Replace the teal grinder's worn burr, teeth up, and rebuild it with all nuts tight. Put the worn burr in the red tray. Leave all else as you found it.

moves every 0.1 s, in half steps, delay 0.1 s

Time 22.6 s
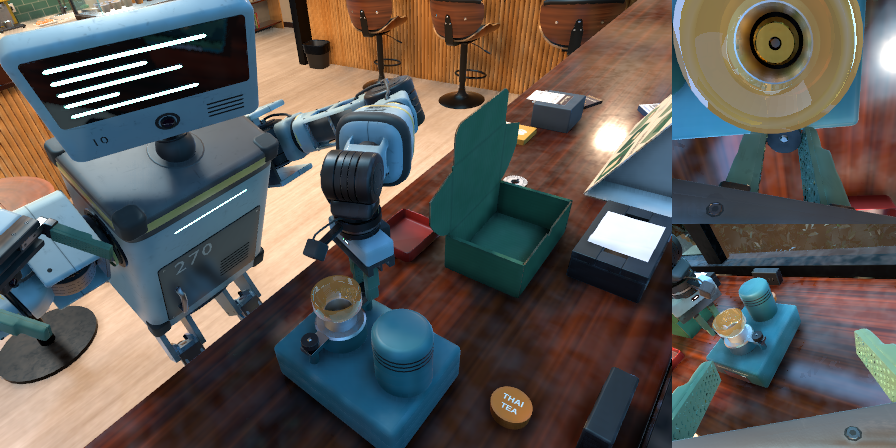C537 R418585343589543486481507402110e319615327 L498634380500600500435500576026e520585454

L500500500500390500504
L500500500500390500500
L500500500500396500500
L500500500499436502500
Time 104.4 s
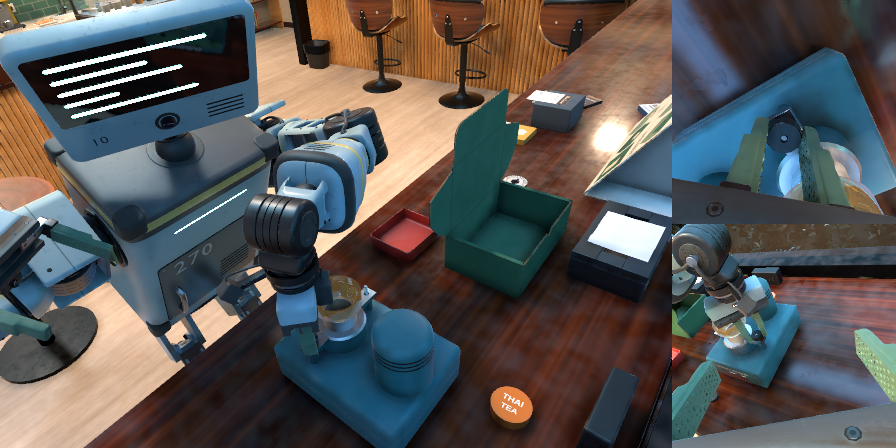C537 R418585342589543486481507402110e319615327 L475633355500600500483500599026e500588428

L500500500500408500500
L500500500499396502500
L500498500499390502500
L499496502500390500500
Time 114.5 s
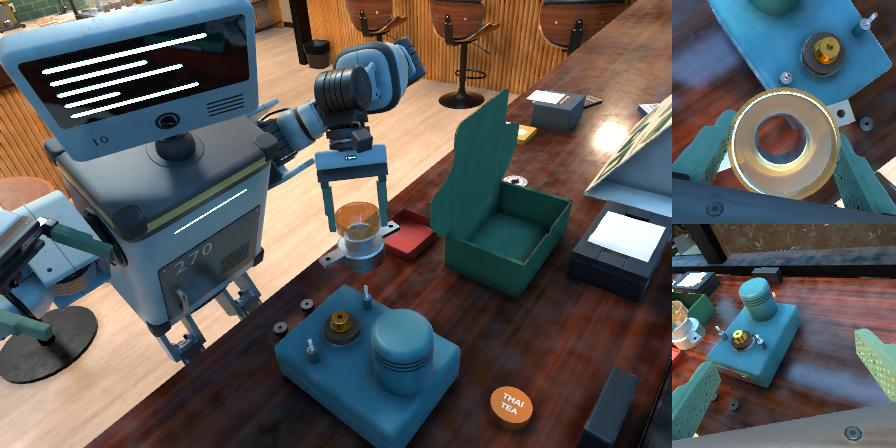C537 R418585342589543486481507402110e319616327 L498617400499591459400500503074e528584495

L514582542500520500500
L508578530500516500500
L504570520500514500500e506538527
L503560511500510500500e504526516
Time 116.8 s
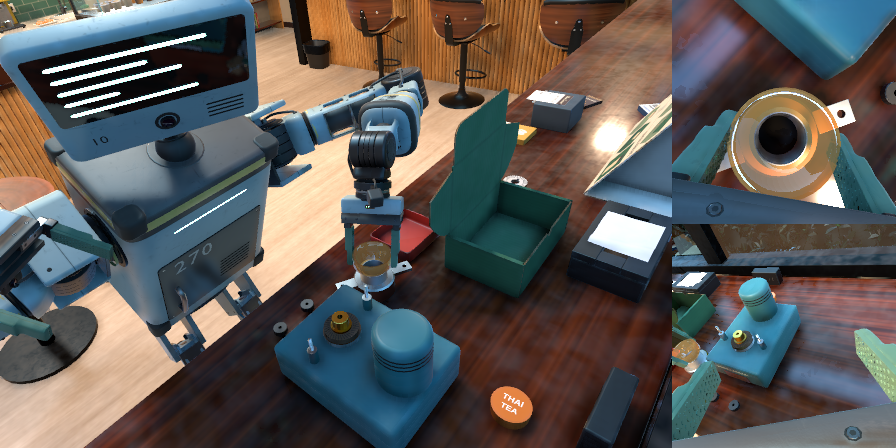C537 R418585342589543485481507402110e319615327 L501646409490591459403500523083e531599505

hold
L499498502
L501480509
L502460515501502498500
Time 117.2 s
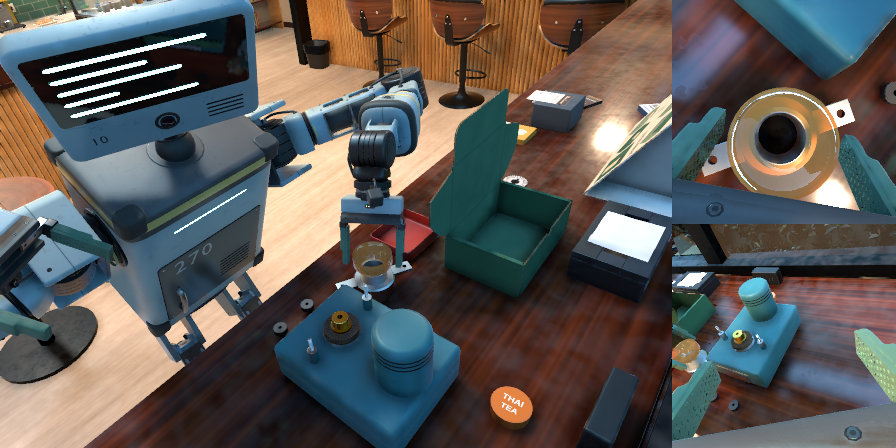C537 R418585342589543486481507402110e319615327 L501645410490591459403500523092e531599506

L504448516502508492500
L505446512505514485500
L502456501504518478500
L499466489506522475500
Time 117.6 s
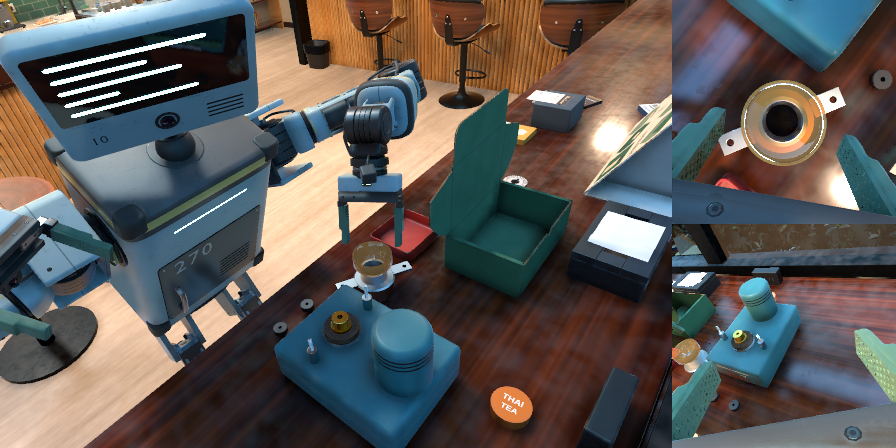C537 R418585343589543486481507402110e319615327 L502634412496592461406509532092e530594506

L497474482506524473500
L496478478506524473500e494462458
L497480476506524473500
L495482475506526475500
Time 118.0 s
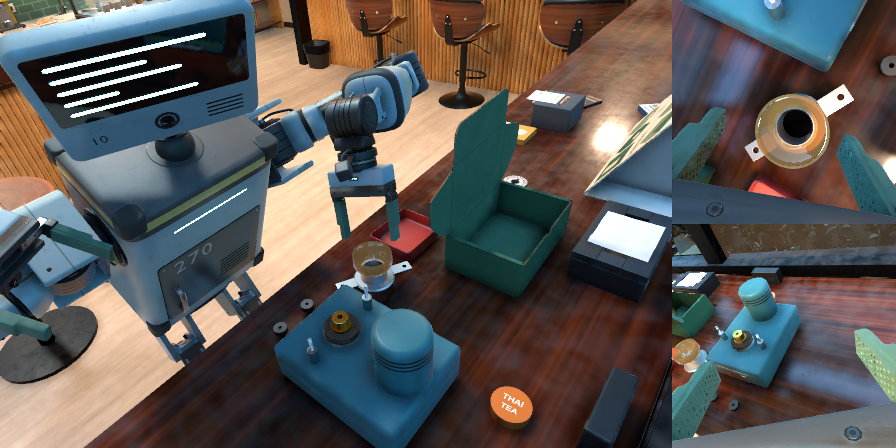C537 R418585342589543485481507402110e320616327 L501629408508593465417526550092e529586497

L495488475505528476500
L493488475503530478500
L493488475502530480500
L494488473504530480500
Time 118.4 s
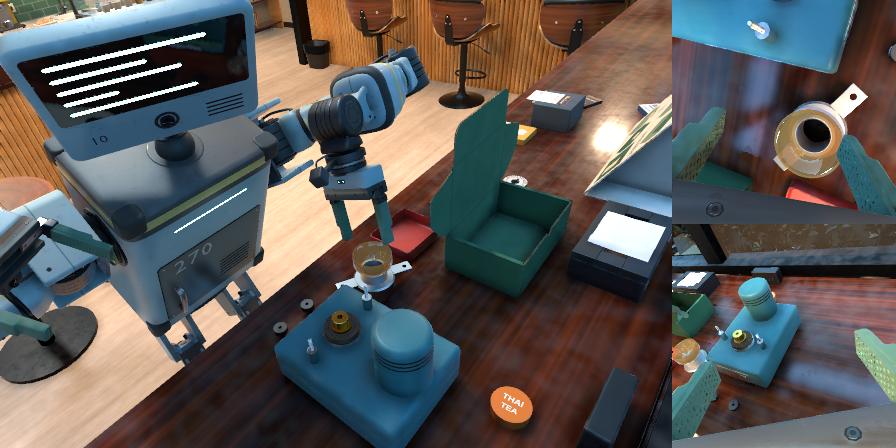C537 R418585342589543486481507402110e320616327 L500626402516592465436537567092e528583489

L492488472503532482500
L492490472503534484500
L492492472504534487500
L492492472506534487500e493490475
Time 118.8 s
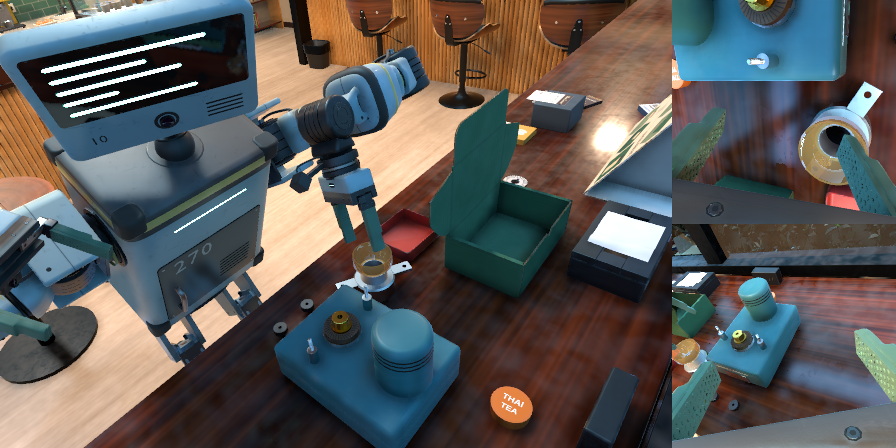C537 R418585342589543485481507402110e320616327 L498624396518591464460541582092e527582483

L492492472506534487500
L491494474503534489500
L491494474503534489500
L492496472504534487500
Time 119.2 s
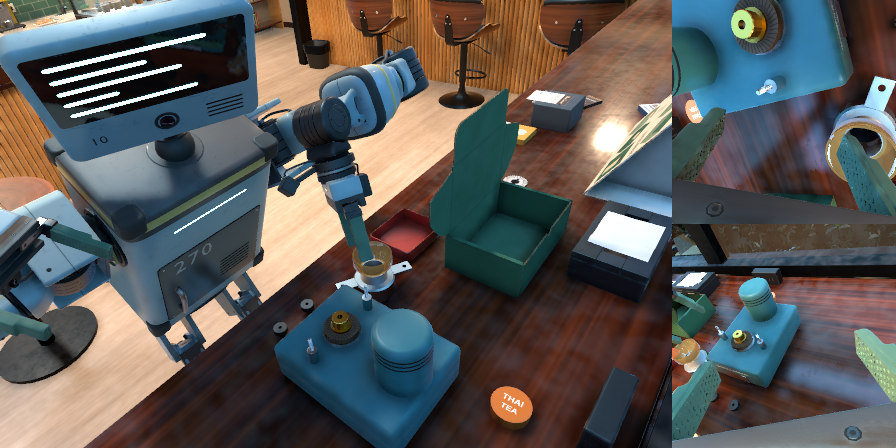C537 R418585342589543485481507402110e319615327 L496622390517591462486540591092e525581478

L490496472506534487500
L490496472505534489500
L490496472505534489500
L490498472507534490500
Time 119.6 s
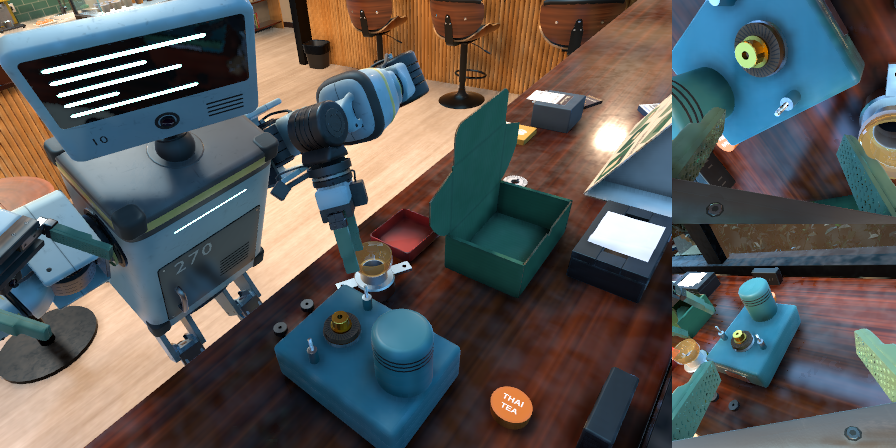C537 R418585342589543485481507402110e319615327 L494621384515591462514536592092e524581471

L489498474511534493500e488494469
L489500474512534493500
L489500474514532496500
L489502476518532497500
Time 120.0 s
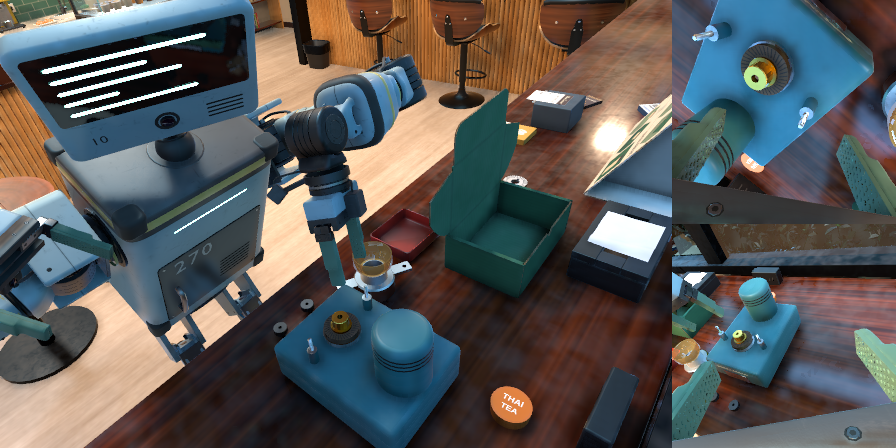C537 R418585343589543485481507402110e319615327 L492621378511594467539526588092e522581464

L489502476520532498500
L489504476521530500500
L489504476522528503500
L489506476524528503500
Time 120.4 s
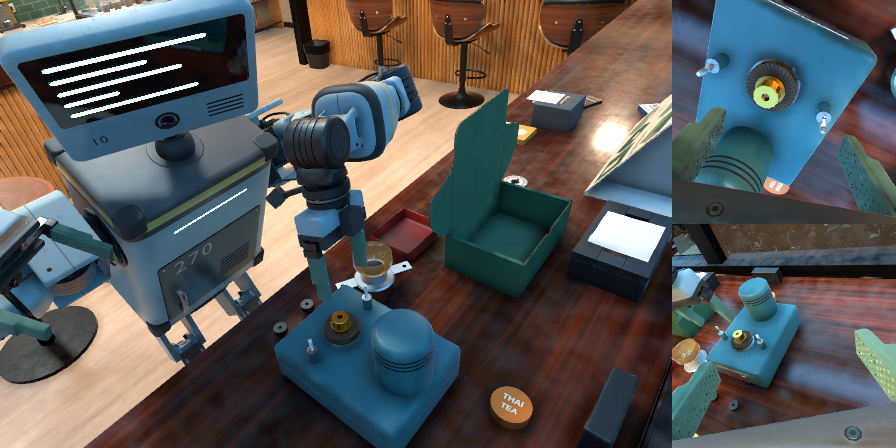C537 R418585342589543485481507402110e319615327 L489622373504598481558513580092e517582453

L489510476525528501500
L489514476522526503500
L491518483518522503500
L495520490512516502500
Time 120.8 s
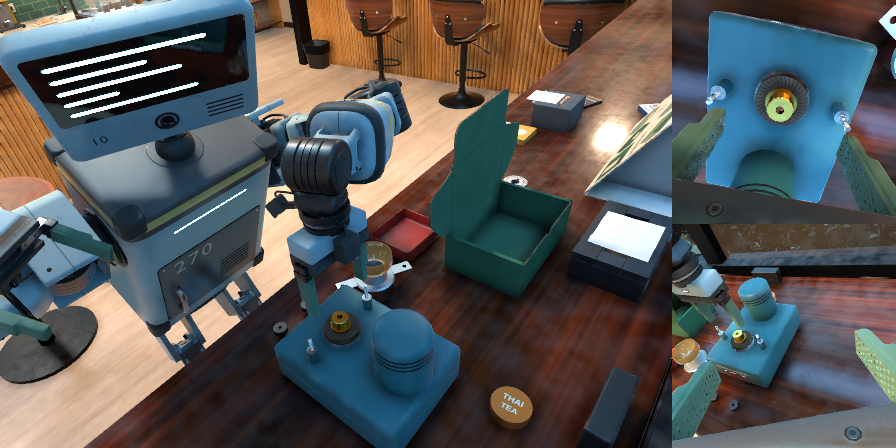C537 R417585342589543485481507402110e319615327 L487625368500600497573502568092e511584442

L499512496506508500500
hold
hold
L500506500500514500460
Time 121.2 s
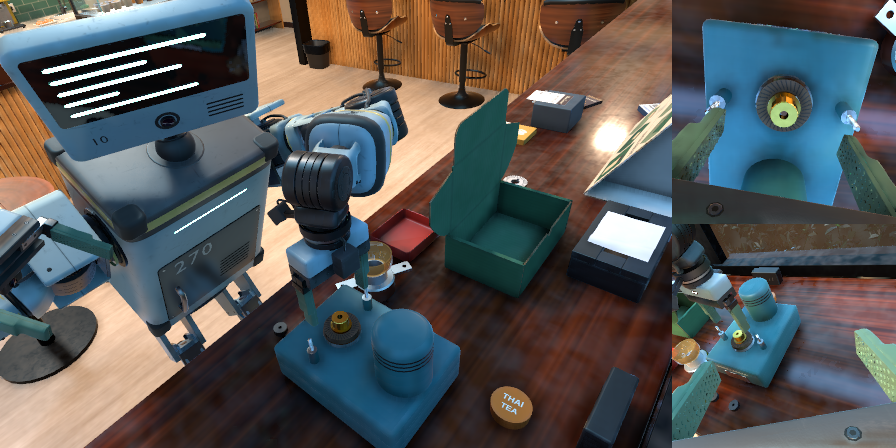C537 R418585343589543485481507402110e319615327 L487626368500600500575500566092e510585440

L500510500500526500460
L500514500500532500460
L500516500500532500466
L500518500500532500500
